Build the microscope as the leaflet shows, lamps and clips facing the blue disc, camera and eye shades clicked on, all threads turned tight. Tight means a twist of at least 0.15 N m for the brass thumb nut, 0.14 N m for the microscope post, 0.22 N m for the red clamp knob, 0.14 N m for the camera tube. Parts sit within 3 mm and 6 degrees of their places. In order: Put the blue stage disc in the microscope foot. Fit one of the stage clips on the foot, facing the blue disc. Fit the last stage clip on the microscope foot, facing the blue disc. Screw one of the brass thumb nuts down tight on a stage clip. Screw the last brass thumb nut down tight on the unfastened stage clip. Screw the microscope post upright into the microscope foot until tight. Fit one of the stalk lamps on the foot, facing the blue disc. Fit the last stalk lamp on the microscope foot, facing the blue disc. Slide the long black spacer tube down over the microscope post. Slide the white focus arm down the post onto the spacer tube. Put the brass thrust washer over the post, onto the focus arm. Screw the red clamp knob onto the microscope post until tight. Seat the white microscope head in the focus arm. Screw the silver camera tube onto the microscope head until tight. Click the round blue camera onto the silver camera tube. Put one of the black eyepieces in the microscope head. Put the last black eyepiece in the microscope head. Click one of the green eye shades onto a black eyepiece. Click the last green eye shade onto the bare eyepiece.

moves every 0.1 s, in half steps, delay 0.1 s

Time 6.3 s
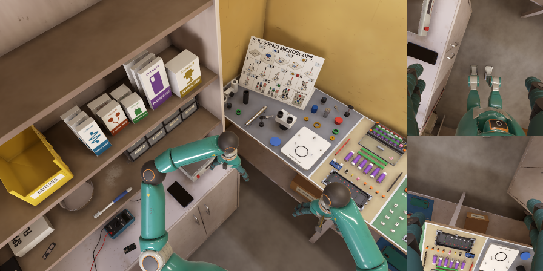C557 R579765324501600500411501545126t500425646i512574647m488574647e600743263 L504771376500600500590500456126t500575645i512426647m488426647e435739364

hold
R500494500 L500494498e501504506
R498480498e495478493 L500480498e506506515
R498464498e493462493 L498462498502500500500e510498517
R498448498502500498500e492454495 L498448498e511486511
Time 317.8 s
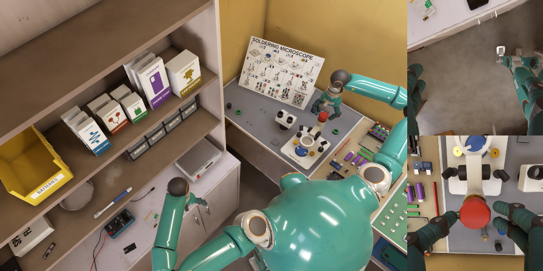C557 R619785453500600500423500564045t500468645i512531646m488531646e681735414 L460790346500600500594500534126t500575645i512426647m488426647e453738271

hold
hold
R500500498500502500500t500503500i500496500m500497500
R500500498500504500500t500504500m500496500
R500500498500510500500t500504500i500495500m500496500
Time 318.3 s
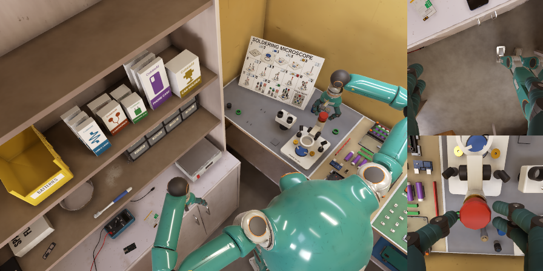C557 R619785453500600500423500564043t500470645i512529646m488530646e682735414 L460790346500600500594500534126t500575645i512426647m488426647e453738271

R500500500500514500500t500504500i500496500m500496500
R500500500500524500500t500504500i500496500m500496500
R500500500500538500500t500499500i500501500m500496500
R500500500500570500500t500501500i500499500m500501500
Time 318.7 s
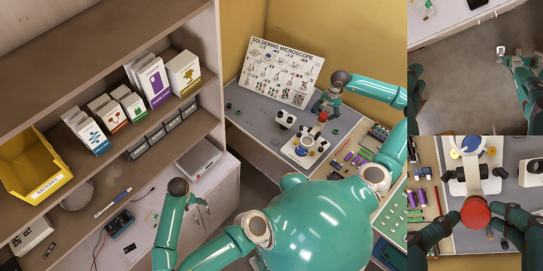C557 R619785453500600500434500575036t500472645i512526647m488526646e682735414 L460790346500600500594500534126t500575645i512426647m488426647e453738271

R498500500500598498500t500511497i500492498m500494498e500492498
R498500500498612498500t500521493i500484496m500486496
R498500500498616500500
R500498500500616500500i500485496e500490496
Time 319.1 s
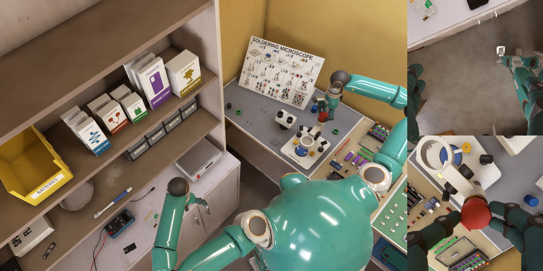C557 R619785453500600500500500600034t500474645i512525646m488524646e681734414 L460790346500600500594500534126t500575645i512426647m488426647e453738271

R500498500500616500500
R498498502498616500500
R500498502498616500500
R500498502500616500500
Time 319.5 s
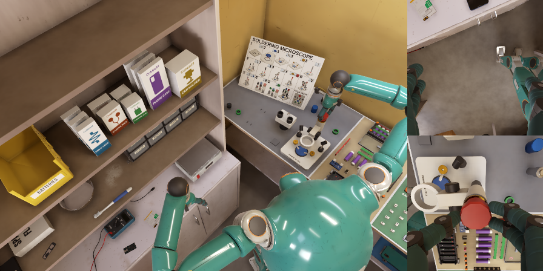C557 R618785453500600500576500565033t500474645i512525646m488524646e681732414 L460790346500600500594500534126t500575645i512426647m488426647e453738271

R500498502500616500500t500522492i500484495m500485496e498492498
R500500502498618500500t500524491i500482494m500483495
R500500502498616500500t500527489i500480493m500481494
R500498502498618500500e498490498
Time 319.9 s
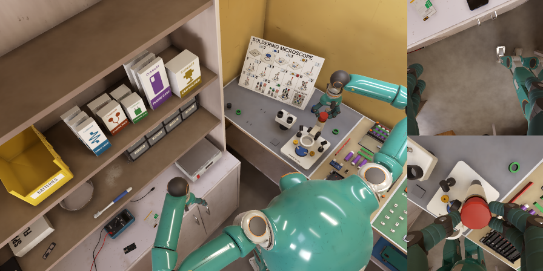C557 R618786453500600500599500484033t500474645i512524646m488524646e681731413 L460790346500600500594500534126t500575645i512426647m488426647e453738271

R502498502498616500500
R502498502498616500500
R502498502500616498500
R502498500500616498500
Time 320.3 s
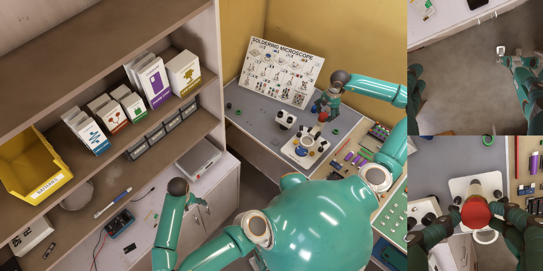C557 R618786453500600500552500414033t500475645i512525646m488524646e681730413 L460790346500600500594500534126t500575645i512426647m488426647e453738271

R502498500498616500500e500490496
R502498500498618500500
R502498500498616500500
R502498500500616500500t500523491i500481494m500482494
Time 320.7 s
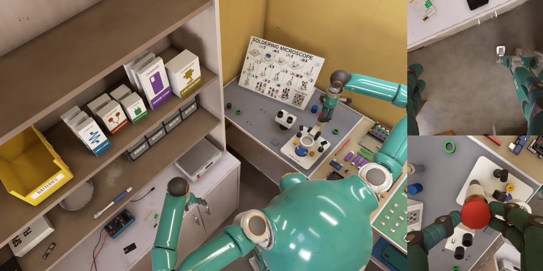C557 R618786453500600500468500405033t500475645i512525646m488524646e681729413 L460790346500600500594500534126t500575645i512426647m488426647e453738271

R502498498500616498500t500518494i500485496m500486496
R502498498498616498500
R500498500498616500500t500519493i500484495m500485495e498492498
R500498500498618500500t500522492i500482494m500483495
